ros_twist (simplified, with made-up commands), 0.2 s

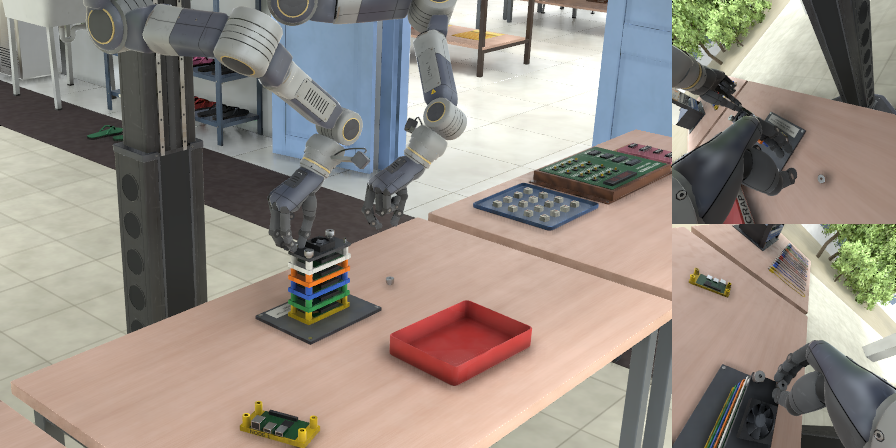R 365 -50 961, 0 0 -100, -14 -99 0, 9, tips 15 34 124, 23 56 125, 7 59 126, -10 43 56, -22 42 51. L 381 189 945, 0 0 -100, 45 89 0, 22, tips 15 -28 124, 24 -65 125, 6 -65 125, -10 -40 66, -22 -39 60. Base. Camera 1619 -1250 1686, -64 67 -37, 72 69 1

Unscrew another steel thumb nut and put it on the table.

right_twist: {linear: {x: -0.001, y: -0.001, z: -0.003}, angular: {x: -0.01, y: 0.00, z: 0.65}}
right_gripper: {position: 0.000}
right_thumb: {thumb_x: 0.000, thumb_y: 0.000, thumb_z: 0.000}
right_index: {index_x: 0.004, index_y: 0.004, index_z: 0.007}
right_middle: {middle_x: 0.000, middle_y: 0.000, middle_z: 0.000}
right_ring: {ring_x: 0.000, ring_y: 0.000, ring_z: 0.000}
right_little: {little_x: 0.000, little_y: 0.000, little_z: 0.000}
left_twist: {linear: {x: 0.000, y: 0.000, z: 0.000}, angular: {x: 0.00, y: 0.00, z: 0.00}}
left_gripper: {position: 0.021}
left_thumb: {thumb_x: 0.000, thumb_y: 0.000, thumb_z: 0.000}
left_index: {index_x: 0.000, index_y: 0.000, index_z: 0.000}
left_middle: {middle_x: 0.000, middle_y: 0.000, middle_z: 0.000}
left_ring: {ring_x: 0.000, ring_y: 0.000, ring_z: 0.000}
left_little: {little_x: 0.000, little_y: 0.000, little_z: 0.000}
cmd_vel: {linear: {x: 0.000, y: 0.000}, angular: {z: 0.00}}
